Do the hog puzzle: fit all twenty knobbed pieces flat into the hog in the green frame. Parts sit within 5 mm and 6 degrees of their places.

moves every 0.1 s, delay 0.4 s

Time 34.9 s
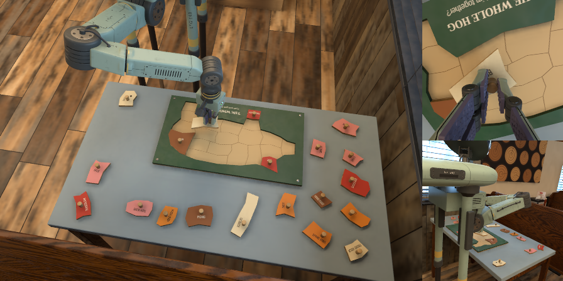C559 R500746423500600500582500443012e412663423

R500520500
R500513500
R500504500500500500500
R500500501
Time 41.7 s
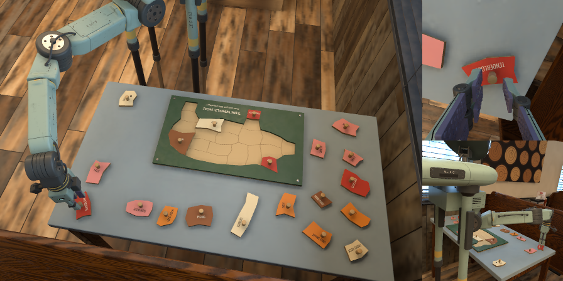C559 R391755346500600500515500401028e381681436

R500502500
hold
R500500500500500500485
hold
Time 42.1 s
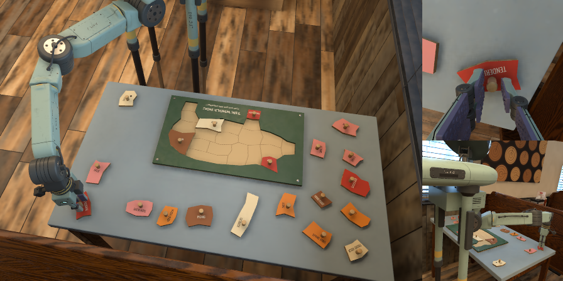C559 R391759346500600500515500401023e382683435

hold
hold
hold
R500500500500500500495
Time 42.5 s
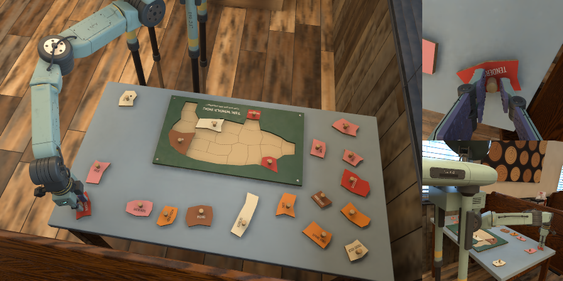C559 R391759346500600500515500401016e382683435

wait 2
R501484501
R503470502500499500500
R511469508500496500500
R521478514501494500500
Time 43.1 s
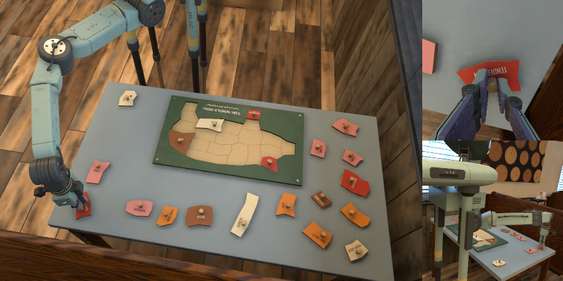C559 R391759346500600500515500401012e382683435

R534487522501491500500
R544492529501487499500
R551496534500485499500
R555499537501484499500
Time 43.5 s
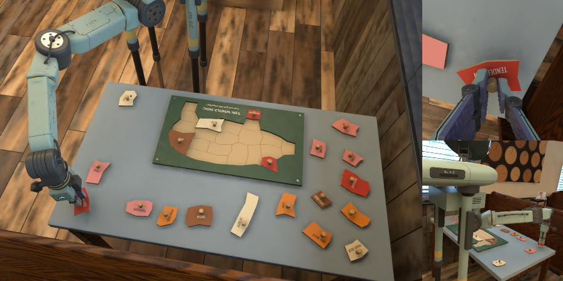C559 R394749349500600499519499402012e380676438

R555500537501484500500
R556501538501484500500
R556500538501484499500
R558500538501483499500
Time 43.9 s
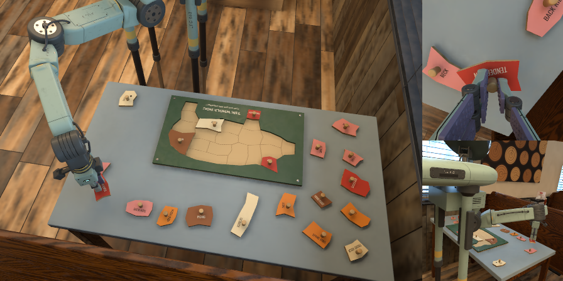C559 R413746361500600499537499407012e376670443

R556500537501484499500
R556500537500484499500e514499488
R556500537500484499500e517500485
R556500537501484500500e521499482
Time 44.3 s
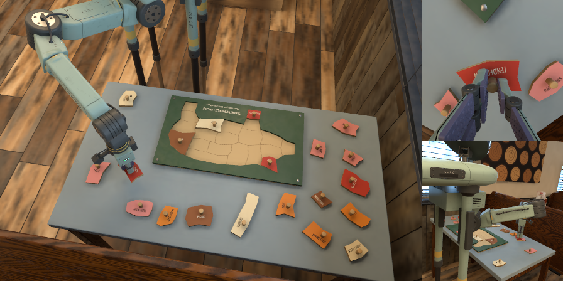C559 R437746377499600500558500418012e378666443

R555500537501484500500
R555500537501484499500
R552500534500485499500
R547500531500486500500
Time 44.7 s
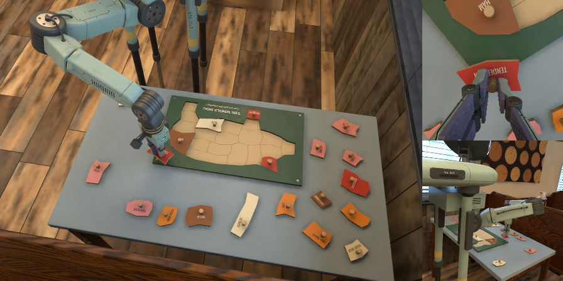C559 R460746393500600499575500434012e386664436

R538500526500489500500
R528501519501492499500
R516506511501495499500
R507512505
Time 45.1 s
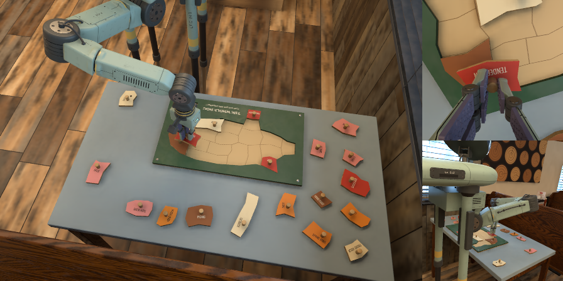C559 R483746408500600500588500453012e400664428

R503518502
R501520500
R500514500
hold
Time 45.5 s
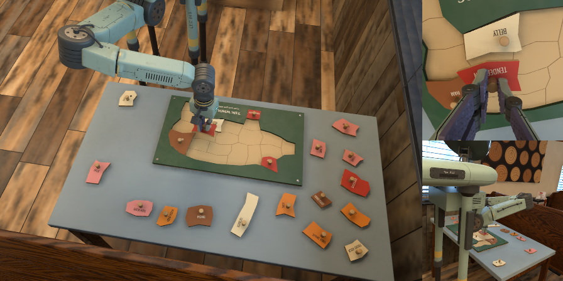C559 R493748415500600500593500463012e406665424

hold
hold
R500500499
R500501499500501500500
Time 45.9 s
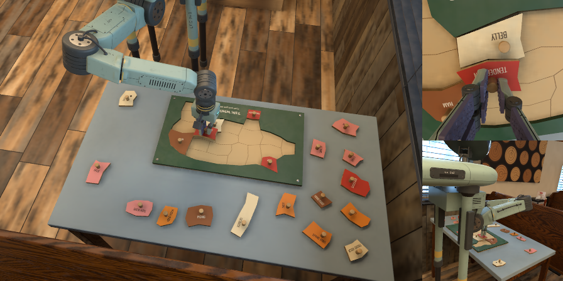C559 R494754415500600500593500463012e407668423

hold
hold
hold
R500501500
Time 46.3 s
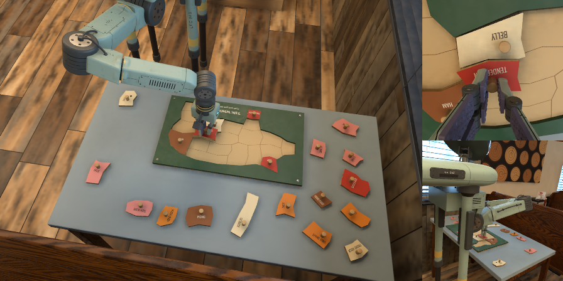C559 R494754415500600500593500462012e407668423

R500504500
R500506500
R500506500
R500505500
R500504500
hold
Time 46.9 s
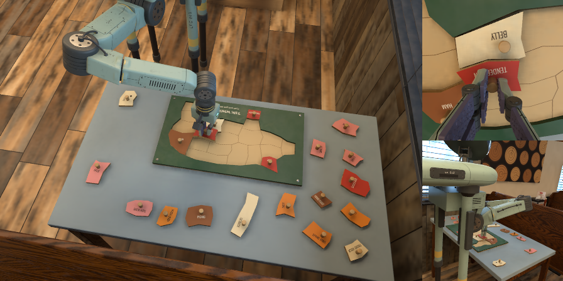C559 R494756415500600500592500462012e407669422

hold
R500500500500500500510
R500500500500500500509
hold
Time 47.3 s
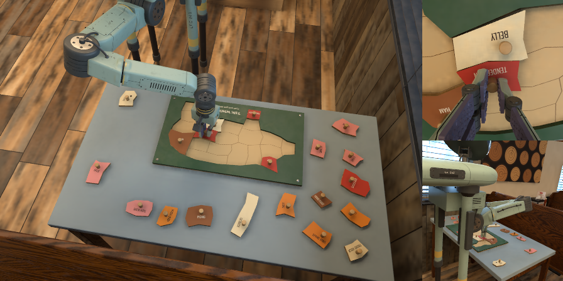C559 R494757415500600500592500462012e408670422

hold
hold
hold
R499486500500500500507
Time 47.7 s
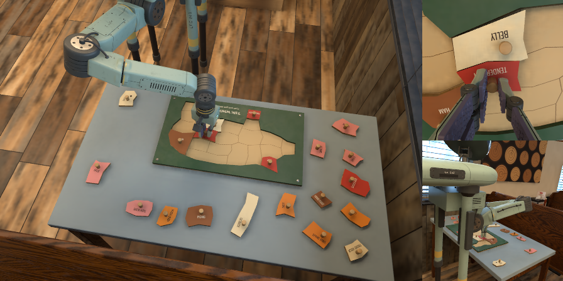C559 R494757415500600500592500462017e408670422

R496474499
R487476495500501500500
R475487491500502500500
R461494486500503500500
R450497483500504500500
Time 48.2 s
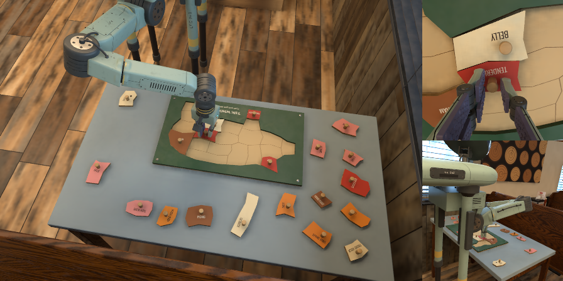C559 R494754415500600500592500462022e406667423

R441499479500504500500
R437500478500504500500e457504532
R435500477500505501500e460505533
R435500477500505501500
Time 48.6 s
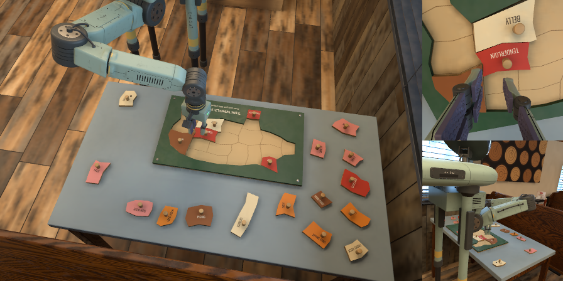C559 R481748410500600500591500459028e393664431

R437500477500505500500
R436500477500505500500
R435500477500504501500
R436501478500504501500
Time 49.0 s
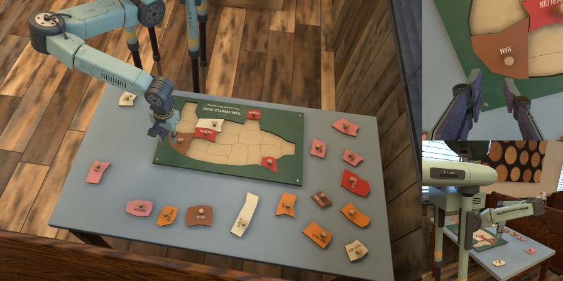C559 R455748401500600500588500453028e376666446

R440502479500505501500
R442502479500505501500
R452504483499503501500
R462506487499502501500
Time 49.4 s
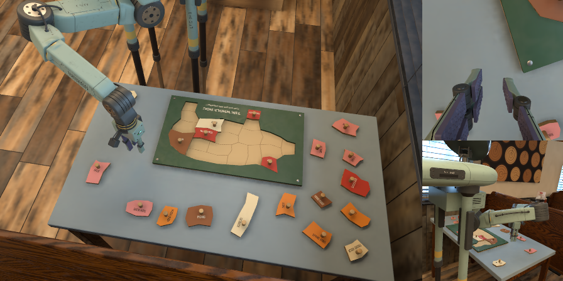C559 R428748392501600500585500447028e366668457

R474507490500502500500
R485506494
R493504497
hold
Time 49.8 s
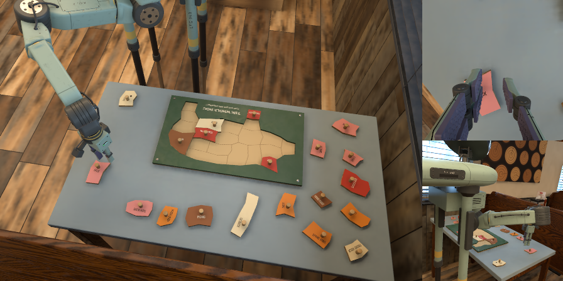C559 R407749385500600500582500443028e363670462

hold
R500500500
R500502500
R500508500
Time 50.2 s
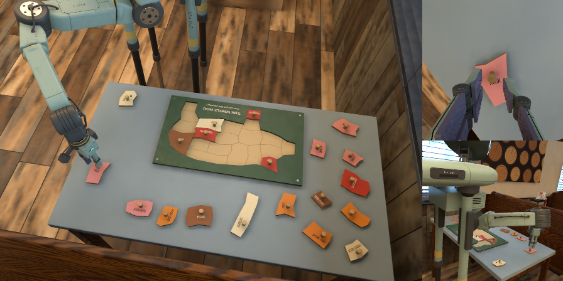C559 R399752382501600501581500441028e362672462

R500514500
R500516500
R501513500499500500495
R501509500
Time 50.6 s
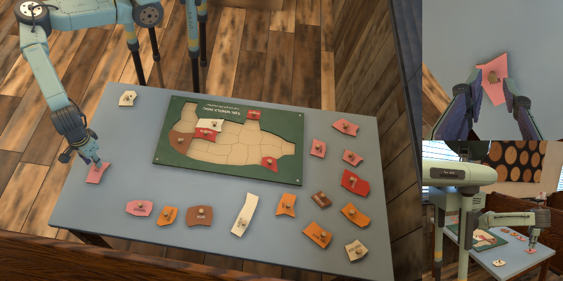C559 R399753382500600500581500441028e362673462

R500505500
hold
hold
R500499500500500500485
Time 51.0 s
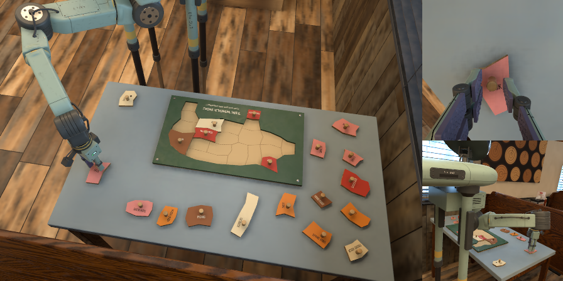C559 R399758382500600500581500441025e362675462

hold
R500500500
hold
hold
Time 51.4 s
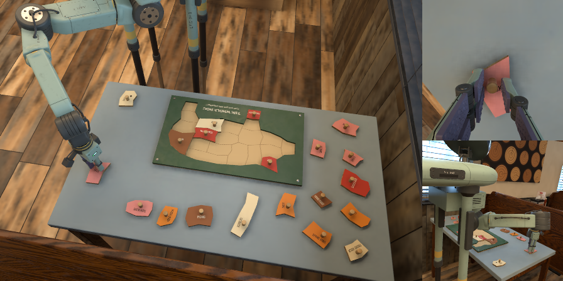C559 R399759382500600500581500441022e362675462

R500500500500500500495
hold
hold
R501484500
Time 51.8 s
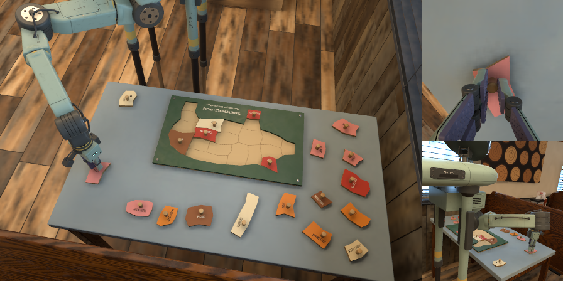C559 R399759382500600500581500441012e362675462

R503470500500498500500
R511468501500492501500
R522479502501485500500
R534487502501477500500
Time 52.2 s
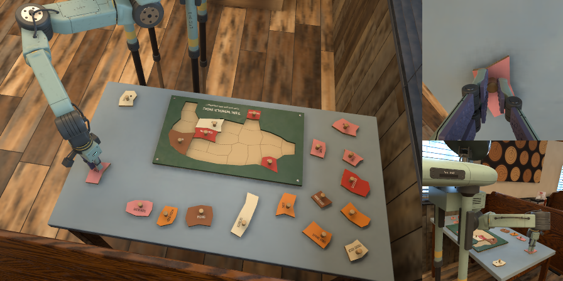C559 R399757382500600500581499441012e362674462

R543493502500471500500
R550497503500466500500
R554499503500463500500
R556500504500461499500
